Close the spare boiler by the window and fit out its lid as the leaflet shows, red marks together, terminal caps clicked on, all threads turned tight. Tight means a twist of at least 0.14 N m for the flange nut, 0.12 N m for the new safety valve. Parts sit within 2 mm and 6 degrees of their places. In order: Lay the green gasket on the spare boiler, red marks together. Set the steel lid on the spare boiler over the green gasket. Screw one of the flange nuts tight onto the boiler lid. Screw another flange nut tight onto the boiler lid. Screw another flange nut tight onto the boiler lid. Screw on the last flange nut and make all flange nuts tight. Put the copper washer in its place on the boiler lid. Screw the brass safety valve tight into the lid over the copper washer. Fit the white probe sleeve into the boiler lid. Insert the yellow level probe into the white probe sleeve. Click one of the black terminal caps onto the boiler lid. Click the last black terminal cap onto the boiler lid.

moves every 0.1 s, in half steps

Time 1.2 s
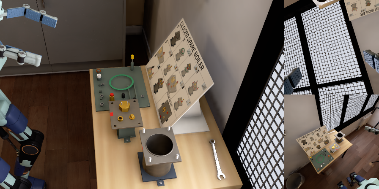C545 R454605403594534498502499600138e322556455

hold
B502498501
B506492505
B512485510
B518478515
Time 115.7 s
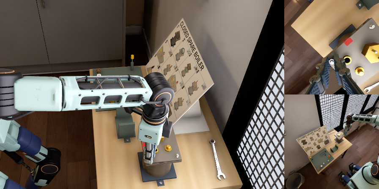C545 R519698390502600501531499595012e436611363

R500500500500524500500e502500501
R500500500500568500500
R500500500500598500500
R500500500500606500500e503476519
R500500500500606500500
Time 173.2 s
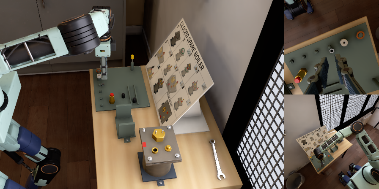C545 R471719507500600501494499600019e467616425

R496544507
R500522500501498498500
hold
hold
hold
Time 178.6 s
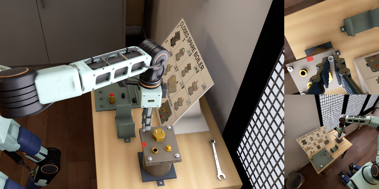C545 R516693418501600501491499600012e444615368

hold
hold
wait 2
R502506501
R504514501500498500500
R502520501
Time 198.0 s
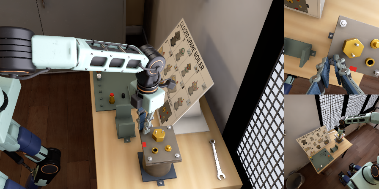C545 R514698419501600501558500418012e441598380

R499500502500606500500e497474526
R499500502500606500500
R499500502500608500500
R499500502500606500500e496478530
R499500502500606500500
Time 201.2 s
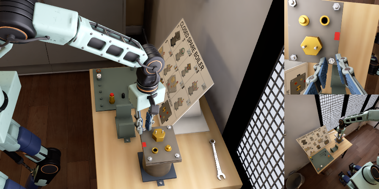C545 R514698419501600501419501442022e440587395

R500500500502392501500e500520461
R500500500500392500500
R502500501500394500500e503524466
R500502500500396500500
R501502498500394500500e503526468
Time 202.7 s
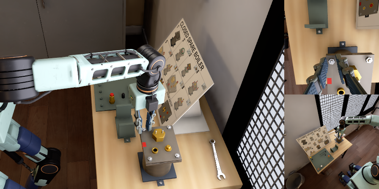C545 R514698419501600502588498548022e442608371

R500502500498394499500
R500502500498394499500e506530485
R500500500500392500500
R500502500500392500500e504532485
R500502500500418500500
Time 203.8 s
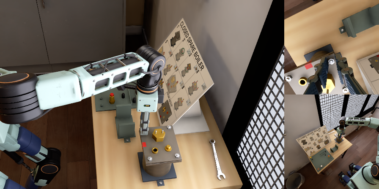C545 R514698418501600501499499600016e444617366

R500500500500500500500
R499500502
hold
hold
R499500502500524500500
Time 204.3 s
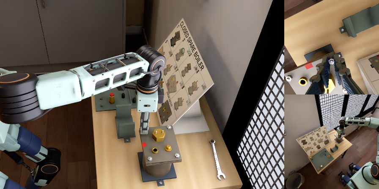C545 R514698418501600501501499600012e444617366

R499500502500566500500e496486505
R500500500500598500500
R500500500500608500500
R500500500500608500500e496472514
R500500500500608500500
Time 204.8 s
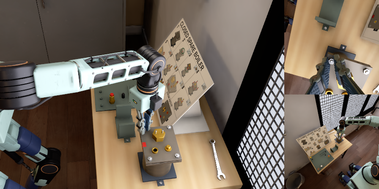C545 R514698418501600501580498560012e443611369

R500500500500604500500e496472515
R500500500500606500500
R500500500500606500500e495472519
R500500500500606500500
R500500500500608500500e498472524
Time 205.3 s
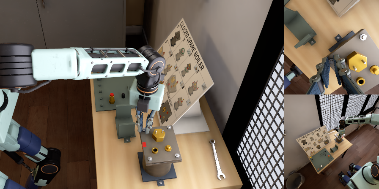C545 R514698418501600502594499466012e442603375

R500500500498606499500
R500498500500608500500
R500498500500606500500e497474526
R500498500500606500500
R500498500500608500500
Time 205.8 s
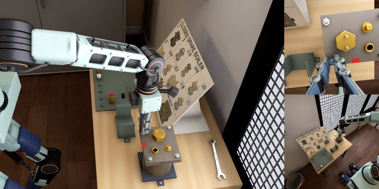C545 R514699419501600501530501405012e441595382

R500498500500606500500e498476531
R500498500500608500500
R500498500500606500500
R500498500500606500500e499480533
R500498500500606500500
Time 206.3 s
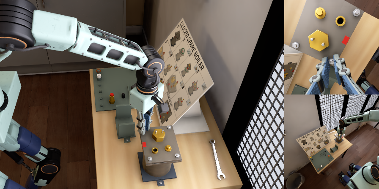C545 R514699419501600502429502430012e440589391

R500498500500608500500
R500498500500606500500e500484531
R500498500500606500500
R500498500500606500500
R500498500499608502500e499490533
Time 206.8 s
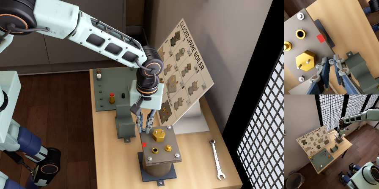C545 R514699419501600502403501523012e440585400

R500498500498582501500
R500498500498540499500
hold
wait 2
R500498500500500500500
R500498500500500500510
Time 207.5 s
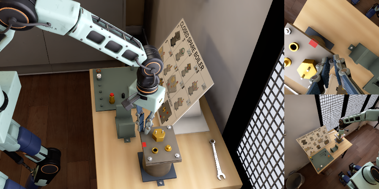C545 R514699419501600501413500549012e440584404

hold
hold
hold
R500500500500476500500
R500500500500434500500
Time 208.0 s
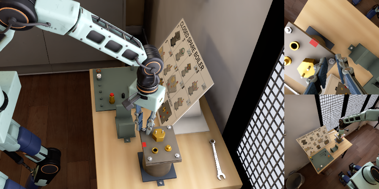C545 R514699419501600501412500547022e440584404

R498500499500404500500e501512465
R498498499500394500500
R500500500499394502500
R502500501499392502500e504518464
R500500500500392500500
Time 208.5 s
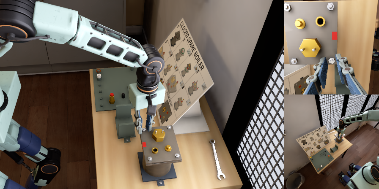C545 R514699419501600501413501451023e440587395

R501500498502392501500
R499500502499392502500e501524465
R500500500500394500500
R498500499500394500500
R500502500500394500500e505526466
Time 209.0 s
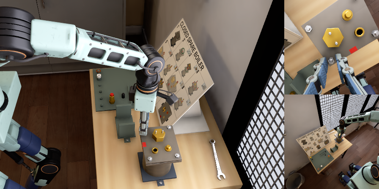C545 R514698419501600501495501400023e440592386

R502502501499392502500
R501500498499394502500
R500500500500394500500e502528469
R499500502500394500500
R500502500500392500500e504532472
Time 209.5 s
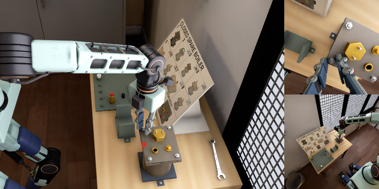C545 R514698418501600501582499443023e441600377

R500502500500394500500
R498502499500394500500e505534474
R500500500500394500500
R500500500499394502500
R500500500499392502500e505530483
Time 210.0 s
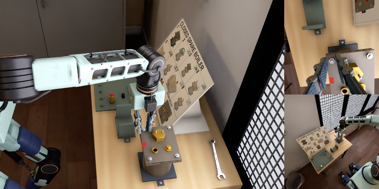C545 R514698418501600501595498530022e442608371

R501500502500394500500
R500502500500394500500e503532482
R500502500500394500500
R500502500500394500500e504530485
R500502500500418500500
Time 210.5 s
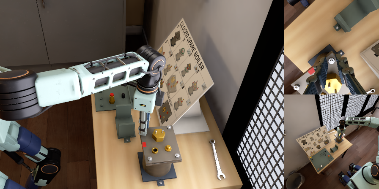C545 R514698418501600501526499597022e443617367

R500502500500462500500
R500500500500490500500
hold
R500500500
R500500500500500500478
hold
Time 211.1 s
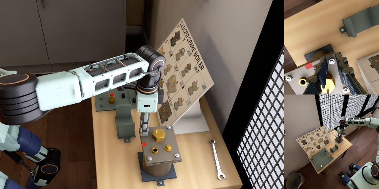C545 R514698418501600501499499600020e444618366

hold
hold
hold
R500500500
R500500500500524500500
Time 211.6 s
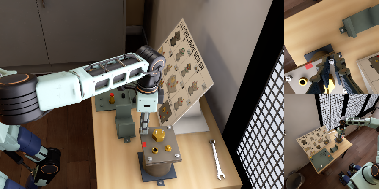C545 R514698418501600501499499600012e444618366

R500500500500568500500e498486508
R500500500500598500500
R500500500500606500500
R500500500500608500500e496472514
R500500500500606500500
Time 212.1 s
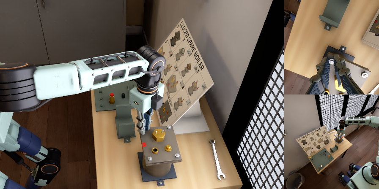C545 R514698418501600501573498568012e443612369

R500500500500606500500e497472518
R500500500500606500500
R500500500500608500500e498470522
R500500500500608500500
R500500500500608500500e498472524
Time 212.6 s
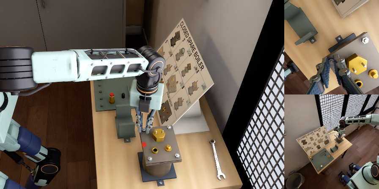C545 R514698418501600502597499474012e442603375

R500498500499606502500
R500498500499606502500e499472527
R500498500498608499500
R500498500498606499500e496474528
R500498500500608500500
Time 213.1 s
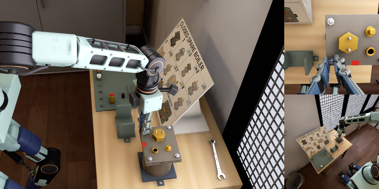C545 R514699419501600501531501405012e441596382

R500498500500608500500
R500498500500606500500e497474532
R500498500500604500500
R500498500500606500500e499480533
R500498500498606499500
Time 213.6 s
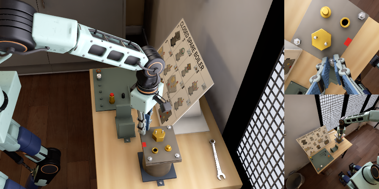C545 R514699419501600502437502423012e441590391

R500498500498608499500
R500498500500608500500e498482531
R500498500500610500500
R500498500500610500500
R499498502500610500500e497488532
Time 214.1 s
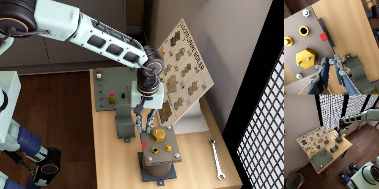C545 R514699419500600501401500513014e441585400

R500498500498584499500
R501498498498540499500
R500498500
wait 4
R500496500
hold
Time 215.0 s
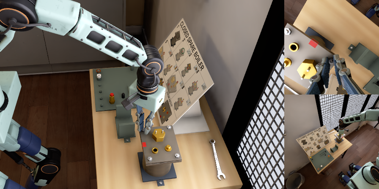C545 R514699419501600501413500549013e440584404

hold
R500496500500534500500
R500496500500562500500
R500496500500548500500
R500496500501520498500
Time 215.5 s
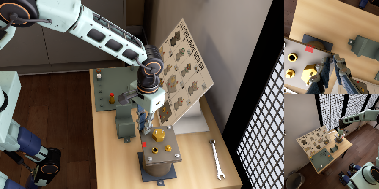C545 R514699419500600501431500572013e440583406

hold
R500496500500502500500
hold
hold
R500496500500502500510
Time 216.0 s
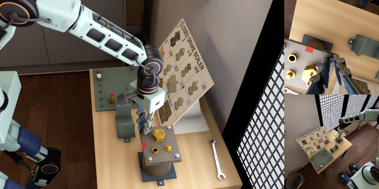C545 R514699419501600501432500573013e440583407

hold
hold
hold
R500502500500492500500
R498500499500454500500e499504479
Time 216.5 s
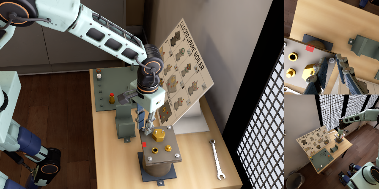C545 R514699419501600501428500569023e440583407

R498498499500412500500
R500498500500392500500
R500498500500390500500e500514463
R500496500499388502500
R501498498499398502500
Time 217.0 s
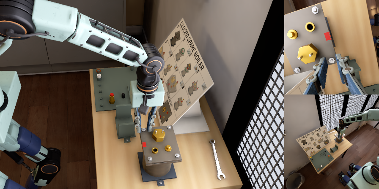C545 R514698419501600501403501477023e440586398

R500498500500436500500
R500500500
hold
hold
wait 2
R500502500
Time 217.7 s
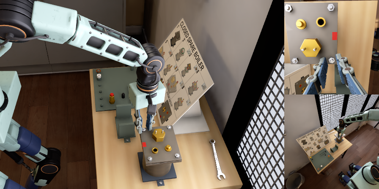C545 R514698419501600501409501459023e440586396

hold
hold
hold
R500482500500498500500
R504462501
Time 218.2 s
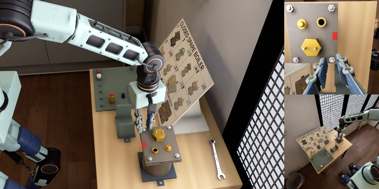C545 R514695419501600501409501459023e439586396

R520442503500498500500e496496499
R544436508502494501500
R572454511502494501500
R589484516499494502500
R579520515498494501500
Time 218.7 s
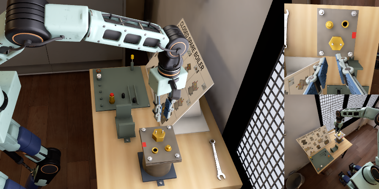C545 R528684421501600502411501455023e446591398

R555544511498494499500
R526544505501496498500
R508536502
R502530499
R500528500
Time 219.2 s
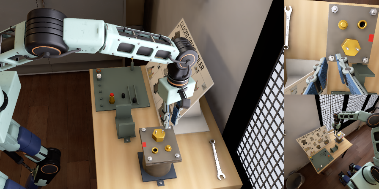C545 R536694422500600502412501452023e454600400

R500528500e504510493
R500524500e504510493
R500514500e503506497
hold
hold
hold
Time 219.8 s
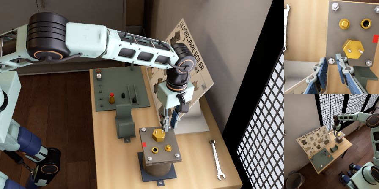C545 R536699422501600502412501452023e455602399

R500500500500500500477
hold
hold
hold
hold
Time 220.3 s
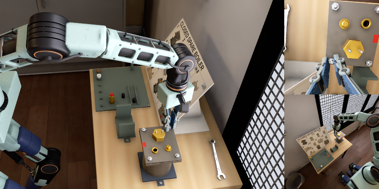C545 R536699423501600502412501452013e455602399

hold
R500500500500522500500
R500500500500564500500
R500500500500592500500
R500498500498602499500e498488522
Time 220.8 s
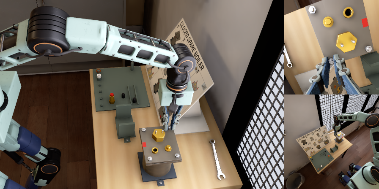C545 R536699423501600502400501491012e455600402

R500498500498602499500
R501498498500604500500
R501498498500582500500
R500498500500542500500
hold
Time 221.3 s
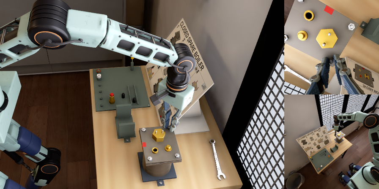C545 R536699422500600502421499561014e455598407

hold
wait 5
R502496501500500500510
R502496501500500500509
R500498500
hold
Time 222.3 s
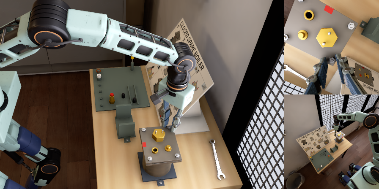C545 R536698423500600502421499561023e455598408

R498500499500476500500
R500498500500432500500e499506479
R500498500500402500500
R500498500500392500500
R500498500500388500500e499514473
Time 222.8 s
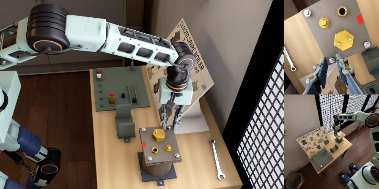C545 R536698423501600501400501502023e455599403

R500498500500388500500
R500498500500392500500
R499496502500390500500e502516471
R500498500500390500500
R501498498500390500500
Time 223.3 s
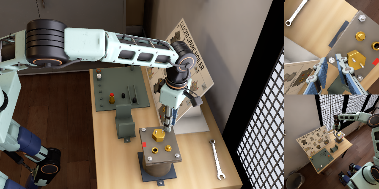C545 R536697422501600502458502409023e455604396

R500498500499390502500
R500496500499390502500e504522478
R500498500500414500500
R500500500500460500500
hold
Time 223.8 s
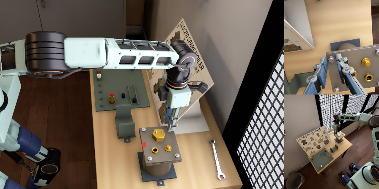C545 R536696422501600501526501404023e455607392

hold
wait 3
R498502499
hold
hold
hold
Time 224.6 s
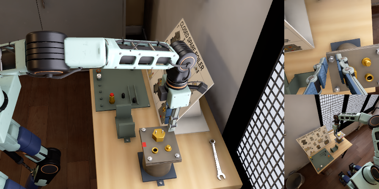C545 R536696422501600501526501403023e455607392

R500484500500498500500
R499464504
R489442518503494497500
R476432535505490497500
R461438554505488497500e467456499
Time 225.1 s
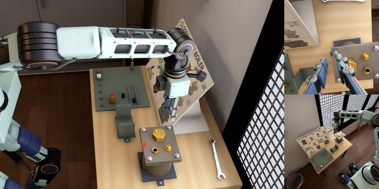C545 R534687425503600503529502404023e451601392

R450454571505488495500e466456501
R442470582505488495500e465458505
R439480587505486495500e470462511
R441490588505486495500e476468512
R439496587507486498500
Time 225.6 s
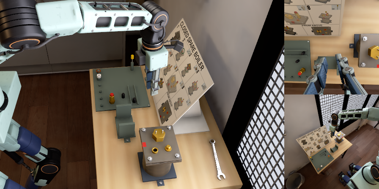C545 R518677448508599508542504409023e442589394

R439502587507488498500
R439506587505488495500
R439510587505486495500e490482520
R440516585505486495509e497488520
R441520588505486495500e499488527
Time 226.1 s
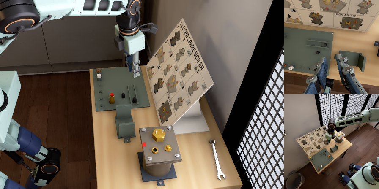C545 R501680472511599513553505416023e439583400

R441522588505488495500e499490533
R441524586506488493500e501492535
R441526581506486493500
R441530581505486495500
R442536584505486495500
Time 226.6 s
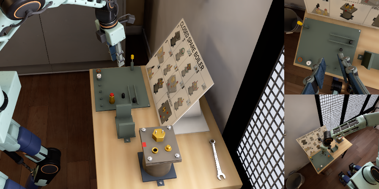C545 R485687495514597519564506423032e439581411

R444540584504488493500
R445542580504488493500e512504563
R446546576504488493500e514508564
R447554573504486493500
R450562569504486493500
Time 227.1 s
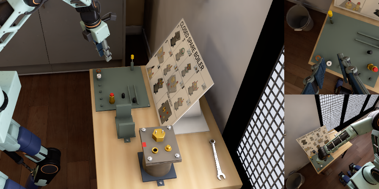C545 R470700516518595524573503431032e443582430

R454572564504488493500
R468576549504490493500
R476576535504490493500e509530567
R487562517504492495500
R497544503
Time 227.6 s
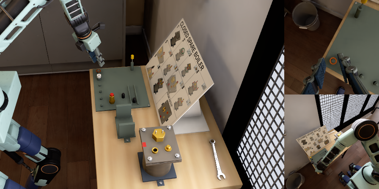C545 R461719529521594528579501439032e445590449

R502522499
hold
R500500500
hold
R500500500
hold
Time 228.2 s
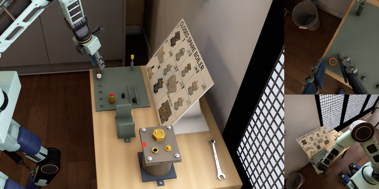C545 R461722529521593529579501439032e446591451

R500506500
R500514500
R500524500
R500528500
R500526500
